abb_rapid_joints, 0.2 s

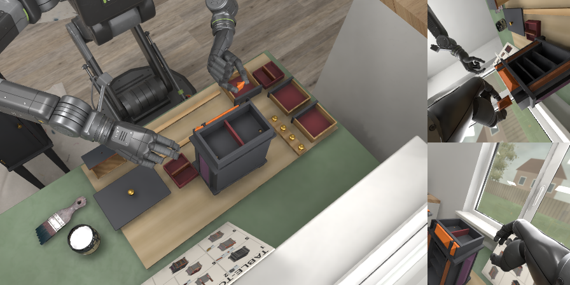R joints 111 57 -104 94 103 -18 13, 619 -189 1087, 35 50 -80, 80 29 53, 26, tips 15 26 124, 24 67 125, 6 67 125, -10 40 66, -22 39 60. L joints 126 36 -127 121 1 -39 31, 566 60 1074, 98 7 -20, -6 99 8, 9, tips 15 -30 124, 15 -64 126, 7 -44 64, -9 -41 58, -20 -39 54. Torso joints 255. Base. Camera 967 -324 1887, -34 26 -90, 59 81 1
T_ROB_R: MoveAbsJ [111.0,57.5,-104.0,94.3,103.1,-18.0,13.5], vmax, fine, tool0;
T_ROB_R: g_MoveTo 26.3;
T_ROB_R: Set_thumb [15.1,26.0,124.2];
T_ROB_R: Set_index [23.7,67.3,125.2];
T_ROB_R: Set_middle [6.4,67.2,125.1];
T_ROB_R: Set_ring [-9.9,40.0,66.4];
T_ROB_R: Set_little [-21.5,39.0,60.0];
T_ROB_L: MoveAbsJ [126.4,36.2,-127.3,120.5,1.4,-39.1,30.6], vmax, fine, tool0;
T_ROB_L: g_MoveTo 9.3;
T_ROB_L: Set_thumb [15.3,-29.5,124.3];
T_ROB_L: Set_index [15.2,-63.9,125.7];
T_ROB_L: Set_middle [6.7,-43.6,64.0];
T_ROB_L: Set_ring [-9.5,-41.1,57.5];
T_ROB_L: Set_little [-20.3,-38.5,53.8];
Set_torso [254.7];
Set_base [0.0,0.0,0.0];

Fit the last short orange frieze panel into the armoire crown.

T_ROB_R: MoveAbsJ [111.0,57.5,-104.0,94.4,103.1,-18.0,13.4], vmax, fine, tool0;
T_ROB_R: g_MoveTo 26.2;
T_ROB_R: Set_thumb [15.2,26.1,124.2];
T_ROB_R: Set_index [23.6,67.1,125.6];
T_ROB_R: Set_middle [6.4,67.1,124.7];
T_ROB_R: Set_ring [-9.9,40.2,65.7];
T_ROB_R: Set_little [-20.8,39.3,59.5];
T_ROB_L: MoveAbsJ [124.6,36.2,-128.0,117.1,-7.5,-34.8,25.6], vmax, fine, tool0;
T_ROB_L: g_MoveTo 0.0;
T_ROB_L: Set_thumb [16.0,-37.8,121.9];
T_ROB_L: Set_index [16.4,-55.1,123.5];
T_ROB_L: Set_middle [6.6,-43.6,64.6];
T_ROB_L: Set_ring [-9.6,-41.2,57.3];
T_ROB_L: Set_little [-20.1,-38.2,54.0];
